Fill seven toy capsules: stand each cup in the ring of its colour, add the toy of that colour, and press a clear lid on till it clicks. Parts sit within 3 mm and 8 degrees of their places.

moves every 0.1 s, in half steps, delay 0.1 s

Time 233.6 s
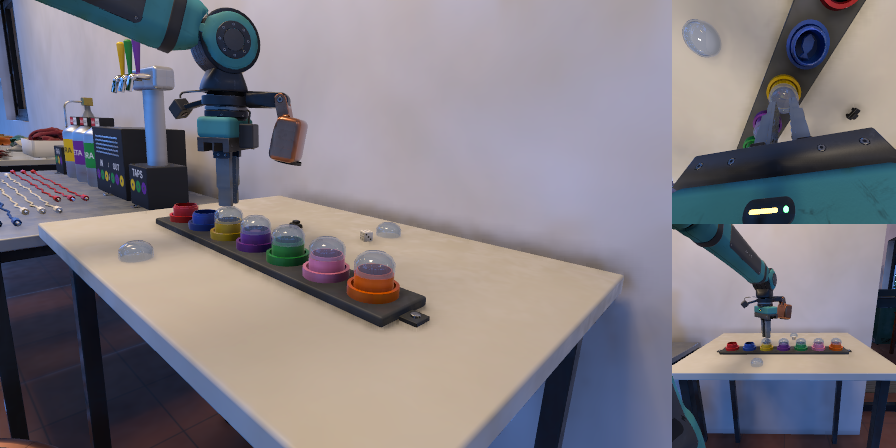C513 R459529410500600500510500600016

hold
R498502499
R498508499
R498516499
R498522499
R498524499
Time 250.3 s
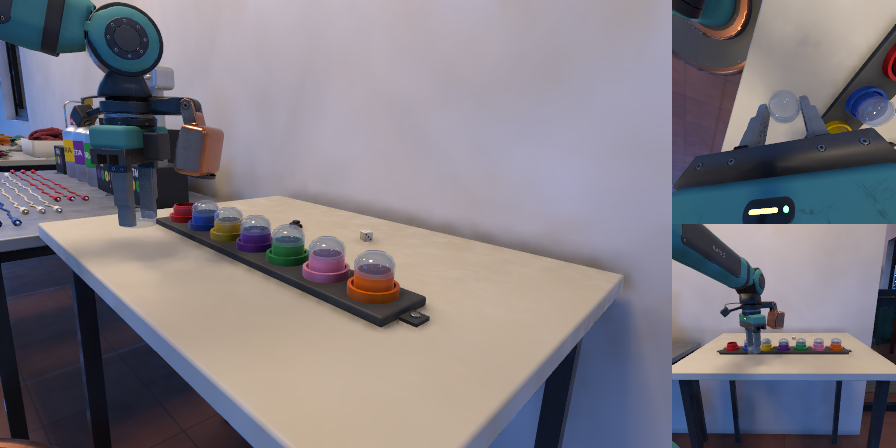C513 R432529396501600500510500600043

R501476635
R500490640
R500498640
R501504628
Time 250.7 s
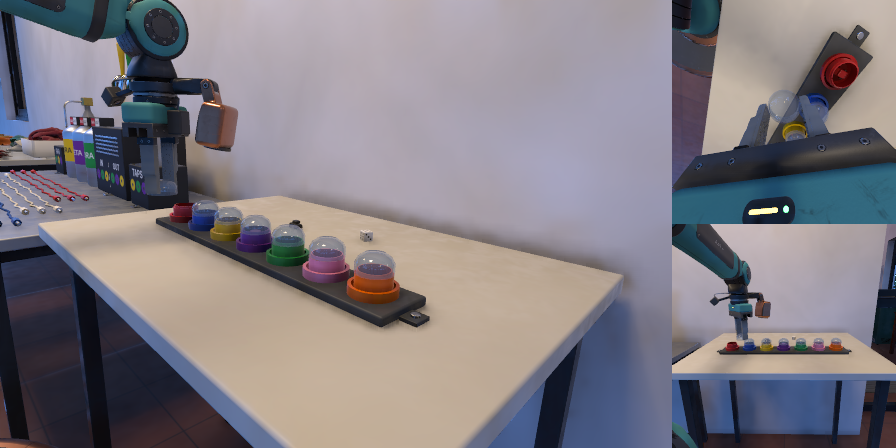C513 R432525415501600499510501600043

R499512610
R499520574
R499524540
R500518514
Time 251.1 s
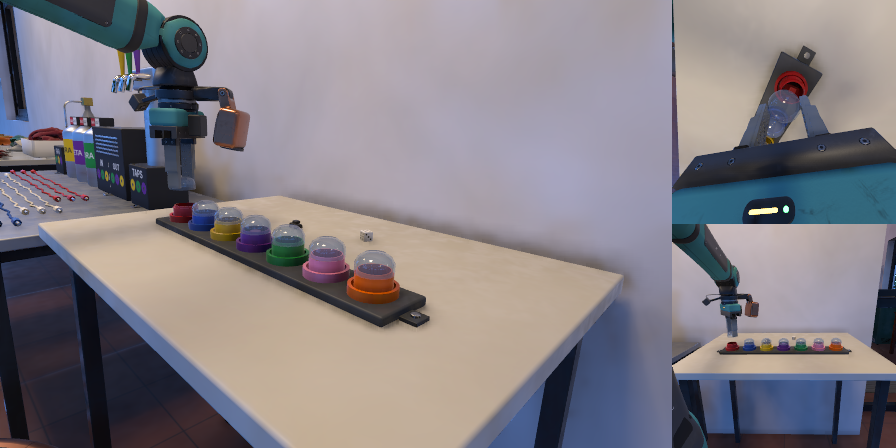C513 R432527435500600499510501600043

hold
hold
hold
R498498499500500500497
hold
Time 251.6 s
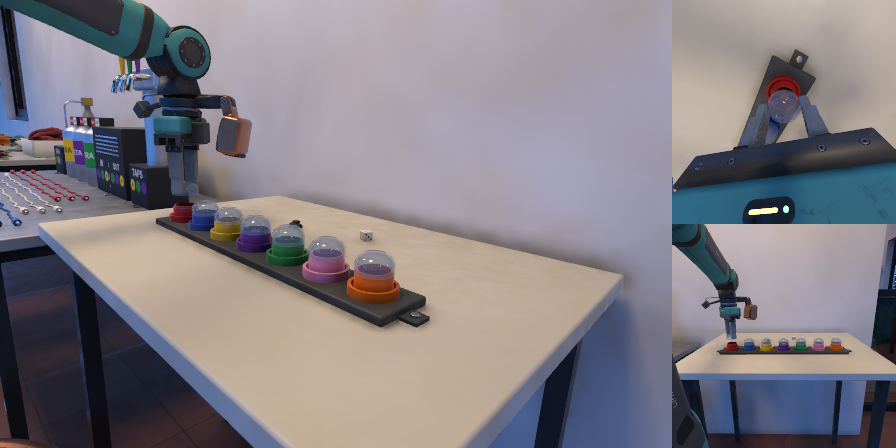C513 R433529436500600500510500600044

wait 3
R498510499
R498522499
R498526499
R498524499
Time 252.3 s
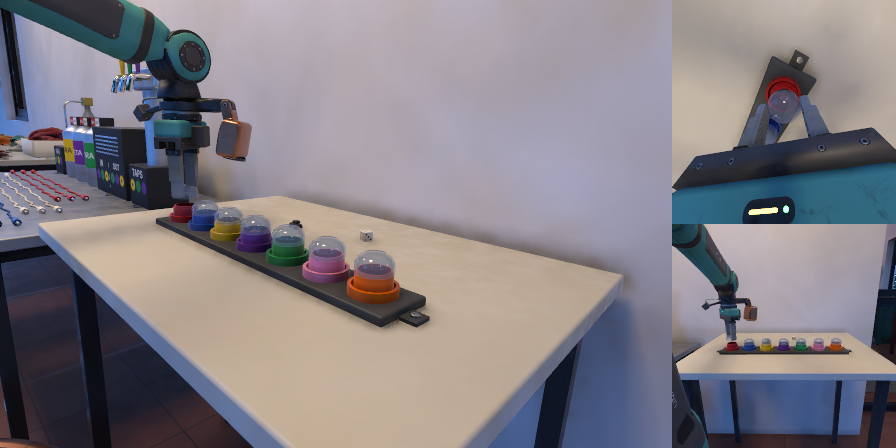C513 R432531436500600500510500600044

hold
hold
hold
R498498499500500500510
